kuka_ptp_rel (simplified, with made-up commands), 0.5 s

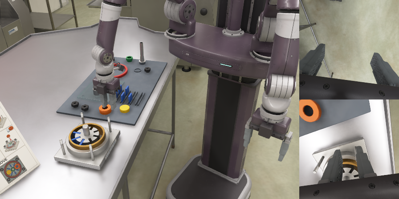R joints 16 35 34 92 -1 19 -28, 422 -291 941, 0 -1 -100, -22 98 -1, 30. L joints 21 26 27 108 0 19 -21, 376 312 993, 0 0 -100, 0 100 0, 94. Torso joints 828. Base. Camera 1093 447 1630, -65 -51 -56, -60 80 -3

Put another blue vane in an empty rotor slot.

R: PTP_REL {A1 0.11, A2 3.02, A3 2.40, A4 -0.44, A5 0.15, A6 -5.08, A7 -6.53}
L: PTP_REL {A1 0.04, A2 -0.05, A3 0.03, A4 0.07, A5 0.04, A6 -0.06, A7 -0.08}
